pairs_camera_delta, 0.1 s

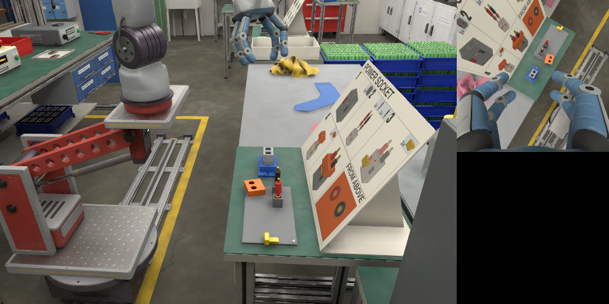R 81 -229 857, 21 97 14, -89 25 -38, 70, tips 18 -47 147, 18 39 147, -18 39 147, -18 -39 147. Camera 517, -2 -87 -49

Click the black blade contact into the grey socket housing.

position x=+11 y=+26 z=-47 rotation rx=-2.8 ry=+8.5 rz=+3.4 grip=-18 thumb thumb_x=+0 thumb_y=+9 thumb_z=+0 index index_x=+0 index_y=-12 index_z=+0 middle middle_x=+0 middle_y=-12 middle_z=+0 ring ring_x=+0 ring_y=+12 ring_z=+0
